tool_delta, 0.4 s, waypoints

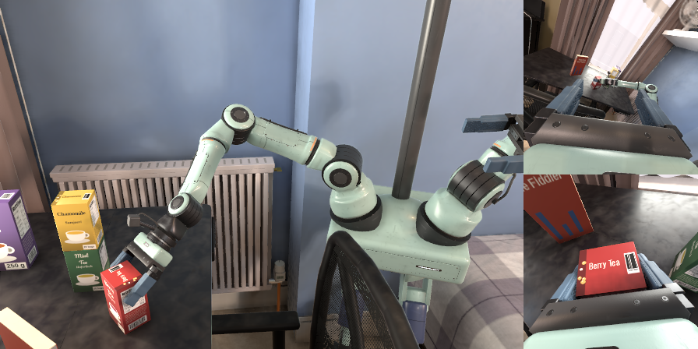R -313 640 699, -60 55 -57, -69 0 72, 90. L 392 277 669, -100 7 1, -2 -33 94, 94. Camera 1530, 0 45 89, 100 -1 0

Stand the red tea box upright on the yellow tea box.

R500499507500500500497 L500500500500500500500
